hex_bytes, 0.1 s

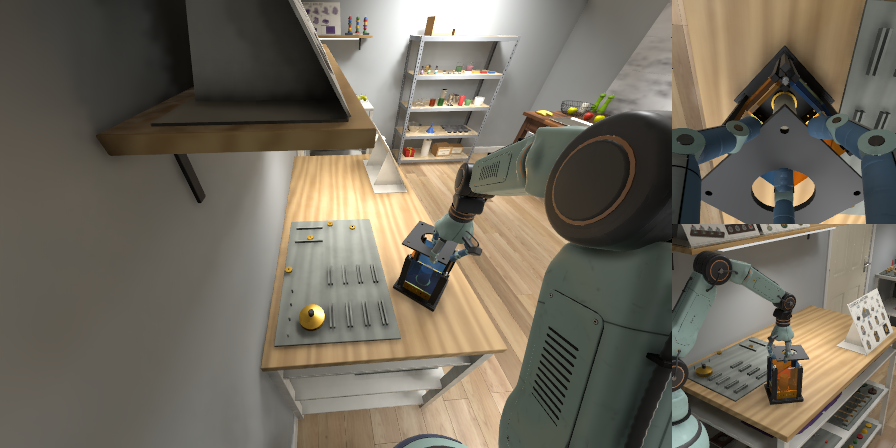R 314 509 441, 0 100 1, -92 0 39, 48, tips 0 -31 146, 27 16 146, -29 17 146. Base. Head -5 41. Camera 712, 0 66 75, 100 0 0

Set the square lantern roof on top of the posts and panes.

8457D6808800800800C52800800800800800800800800800800800800800800
